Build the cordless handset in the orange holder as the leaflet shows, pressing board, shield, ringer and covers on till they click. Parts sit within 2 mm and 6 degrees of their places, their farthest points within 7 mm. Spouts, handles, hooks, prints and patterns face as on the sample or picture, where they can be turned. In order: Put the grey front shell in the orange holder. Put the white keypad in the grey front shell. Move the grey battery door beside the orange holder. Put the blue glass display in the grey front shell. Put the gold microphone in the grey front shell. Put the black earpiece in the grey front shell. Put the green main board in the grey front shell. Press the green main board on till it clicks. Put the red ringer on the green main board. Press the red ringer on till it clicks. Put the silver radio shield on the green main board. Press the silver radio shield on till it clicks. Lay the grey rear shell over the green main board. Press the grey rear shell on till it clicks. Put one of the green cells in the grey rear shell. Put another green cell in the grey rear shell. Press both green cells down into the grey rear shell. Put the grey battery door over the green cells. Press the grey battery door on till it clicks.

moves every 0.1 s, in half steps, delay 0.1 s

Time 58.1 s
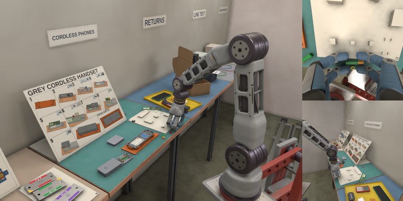C524 R529660540490599507548498588015t518484631i518516630m482516630r482485631e584542476

hold
Rt500504500i500495500m500495500r500505500
Ri500495500m500495500r500505500
Rt500503501i500495500m500499500r500501500
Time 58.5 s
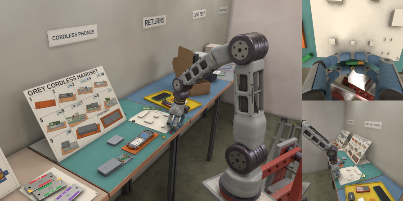C524 R529661540490599507548498588004t518491630i518510631m482511631r482489631e584542476

Rt500503500i500495500m500500499r500500499
Rt500504500i500496500
Rt500500499i500499499m500497499r500503499
Rt500500498i500498497m500495498r500505498
hold
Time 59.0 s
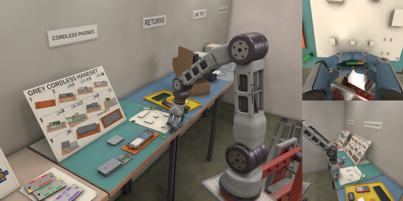C524 R529660540490599507548498588000t518492630i518506630m482511631r482490631e584542476

R500496500t500502499i500497498m500495498r500505498
R494476495
R482456486
R464444470500502500500
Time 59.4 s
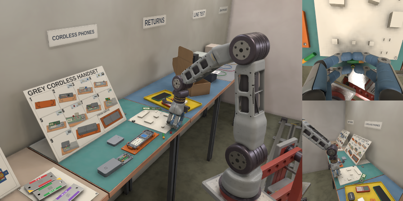C524 R528656539490599507548498588000t518493630i518506630m482510631r482490631e585542473

R445444454
R433454443500502500500
R428466440
R424476438499502502500
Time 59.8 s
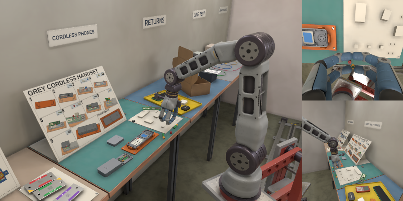C524 R514646527490599508550498587000t518493630i518506630m482510631r482490631e586541468

R423484435497504501500
R421490434
R421494434499502502500
R423500435499504502500
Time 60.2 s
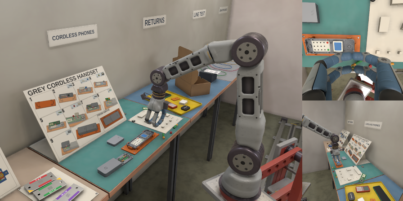C524 R497643513490599507552499586000t518493630i518506630m482510631r482490631e581542469

R423506435
R422512437500502500500
R424518438500502500500
R432526444499502502500
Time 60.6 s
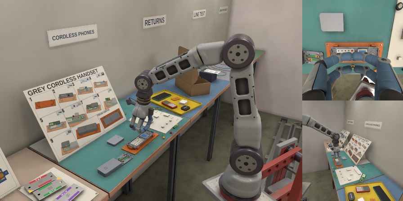C524 R481645499490599508553499584000t518493630i518506630m482510631r482490631e570544469

R445532454499502502500
R464532470
R481530484
R494518495
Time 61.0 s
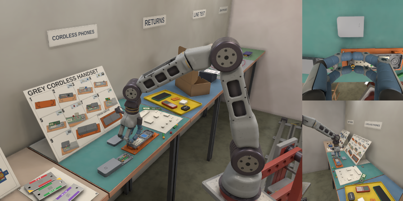C524 R472652492490599507554499584000t518493630i518506630m482510631r482490631e561546469

R498508499
hold
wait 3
R500506500
R500512500
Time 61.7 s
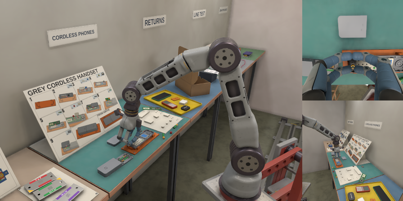C524 R472653492489599507554500584000t518493630i518506630m482510631r482490631e561546469

R500514500
R500510500
R500506500
hold
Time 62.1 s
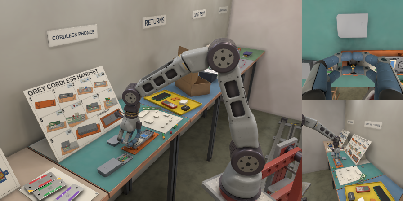C524 R472656492489599507554500584000t518493630i518506630m482510631r482490631e560547469

hold
R500502500t500501499
Rt500499500i500500499m500498499r500502499
Rt500495500i500505500m500502499r500498499
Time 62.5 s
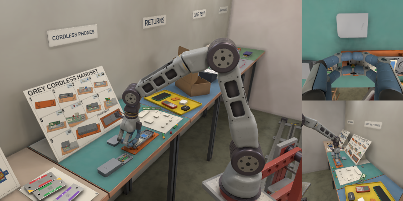C524 R472656492489599507554500584000t518493630i518506630m482510631r482490631e560547469

R500502500t500493501i500509501m500505500r500495500
Rt500493501r500494500
R500500500r500496500
R500492500r500497500
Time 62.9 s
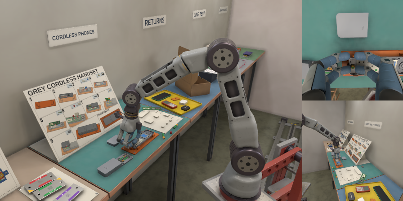C524 R472656492489599507554500584012t518486631i518514631m482514631r482486630e560547469

R500482500
R500476500
R500476500
R500486500r500501501
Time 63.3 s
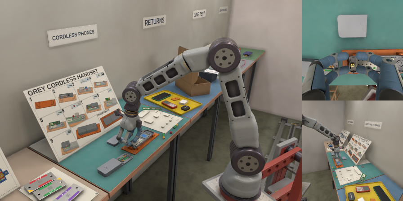C524 R472652492489599507554500584015t518484631i518515631m482515631r482484630e562546469

hold
hold
hold
hold
R499482520501502503500t500497500i500503500m500503500r500497500
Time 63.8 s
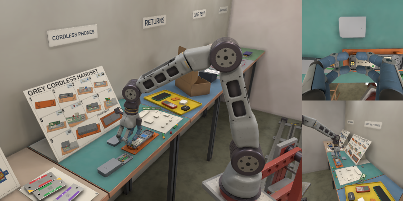C524 R472651492489599507554500584015t518484631i518515631m482515631r482485631e562546469

R498466544502502505500t500495500i500506500m500506500r500494500
R498464573505500507500
R498474591507500508500
R498482603508500511500
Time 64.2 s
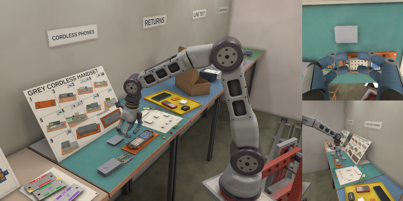C524 R472645503486598510555500584024t518480631i518520631m482520631r482480631e564546472

R497490606507500513500
R497496606510500512500
R497500606510500512500
R497506605510500512500
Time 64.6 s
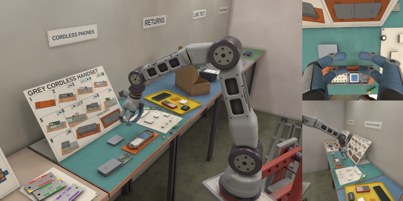C524 R471643526477596515555500584025t518479631i518521631m482521631r482479631e563547478

R497512605508500511500
R497520597508500511500
R499526585508500511500
R498530560505500507500
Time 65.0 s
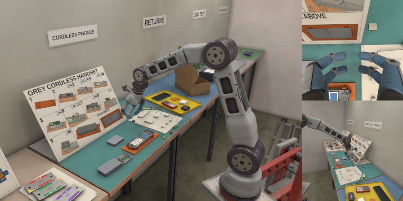C524 R470646548470593520555500584025t518479631i518521631m482521631r482479631e560549486

R499528536503500504500
R499518515
R501506503502500501500
hold
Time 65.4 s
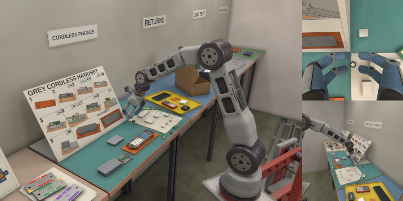C524 R470651555468592522554500584025t518479631i518521631m482521631r482479631e558551489

hold
hold
R500520500
R500538500
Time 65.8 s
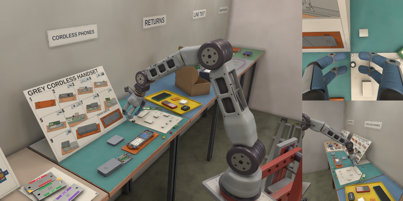C524 R470651554468592522554499584025t518479631i518521631m482521631r482479631e558551489

R500538500
R500524500
R500512500
hold
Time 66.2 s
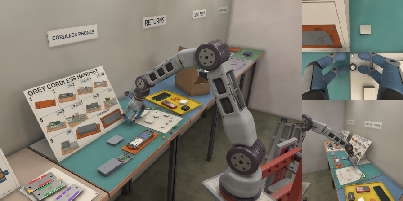C524 R470658554468592522554499584025t518479631i518521631m482521631r482479631e556552491

hold
R500502500t500504500i500498500m500498500r500503500
Rt500507500i500495500m500495500r500506500
R500504500i500495500
Ri500495500m500495500r500506499
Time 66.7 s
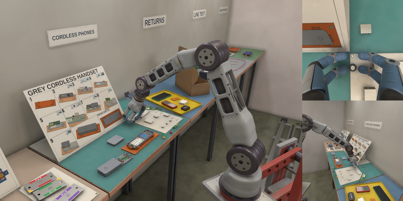C524 R470658554468592522554499584018t518484631i518518631m482518631r482483631e556553491

R498502499t500502499i500495499m500495500
Rt500498499i500498499m500498500
Rt500500498i500496497m500496498r500505497
R500502500i500497498
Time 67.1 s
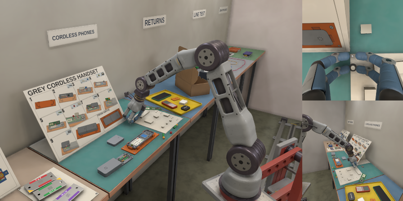C524 R470658554468592522554499584012t518486630i518514630m482515630r482485631e556553491

Rm500496498
hold
hold
R501498498
R504478493
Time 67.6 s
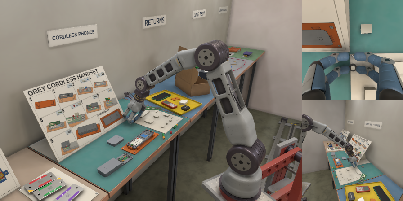C524 R470658554468592522554499584009t518486629i518511628m482516630r482486630e556553491

R510458485
R523446465
R534448443
R541458429
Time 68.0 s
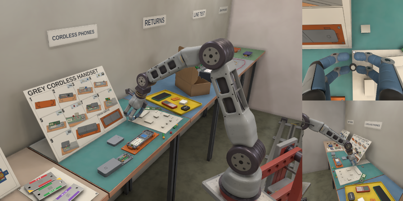C524 R474650549467592522554499584009t518486629i518511628m482516630r482486630e564548484

R547474423500502500500
R549490419
R549500419
R543512426
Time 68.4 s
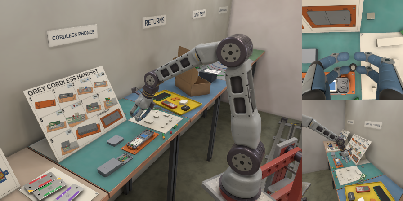C524 R483645532467592523555499583009t518486629i518511628m482516630r482486630e577543472

R538520436
R527528457r500505498
R515528476
R505518491
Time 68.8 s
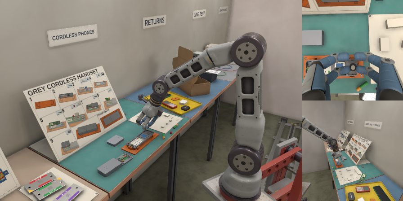C524 R490650521467592522555499584009t518486629i518511628m482516630r482486630e582542468

hold
hold
R500500500
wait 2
R501506498501500503500
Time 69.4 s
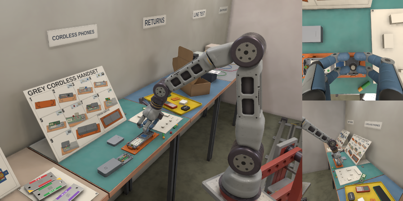C524 R490651520467592522555500584009t518486629i518511628m482516630r482486630e581542468

R504510497500500504500
R503512499
R500512500
hold
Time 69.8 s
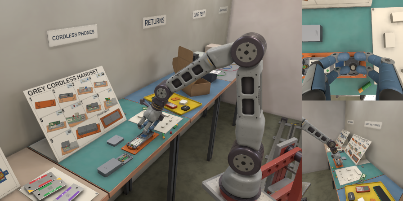C524 R491653520466591522555501584009t518486629i518511628m482516630r482486630e581542469

R500504500502500501500
hold
hold
hold
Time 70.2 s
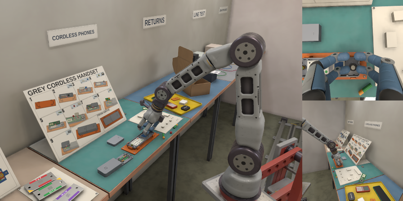C524 R491654520465591523555500584009t518486629i518511628m482516630r482486630e581542469

R500502500t500499501i500502501m500498499r500502499
Rt500496501i500506501m500502499r500498499
Rt500494501i500509502m500504500r500494500
Rt500495501m500505501r500494500
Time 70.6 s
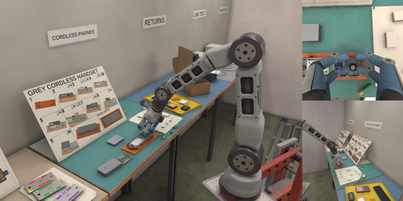C524 R491654520465591523555500584016t518483630i518515629m482517629r482484630e581542469

R500498500m500505502
R500490500
R500482500m500503501
R500478500m500501500
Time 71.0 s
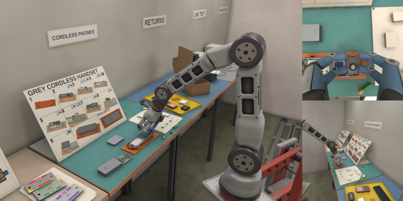C524 R491652520465591523555500584024t518480631i518520630m482521631r482480630e582541468

R500478500m500499500
R500486500
hold
hold
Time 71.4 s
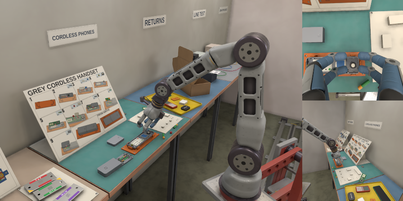C524 R491649520465591523555500584024t518480631i518520630m482520631r482480630e584541467

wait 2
R501480519497494496500t500496500i500504500m500503500r500497500
R505460543496488495500t500493500i500507500m500507500r500493500
R509460574493480492500t500490500i500510500m500510499r500490500
R509470595492474489500t500491501i500509500m500509499r500491500
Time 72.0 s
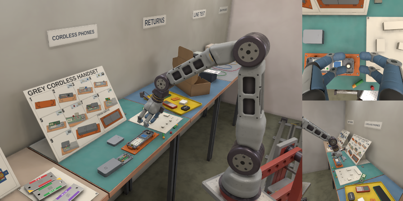C524 R492643528467593518548500588036t518474631i518525630m482526631r482474631e583541470

R509480608493472487500m500506500r500494500
R512486612493470487500
R512494612494470486500t500499499
R512500612494470486500i500501500
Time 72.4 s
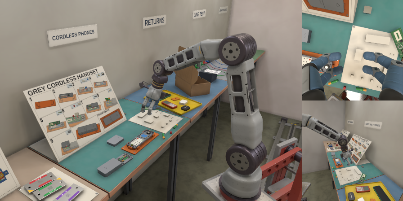C524 R495640552474596506528502596048t518468631i518531630m482531631r482469631e573545484

R510506611495470484500
R511510609497470485500
R510518607498470486500
R510524607498470486500
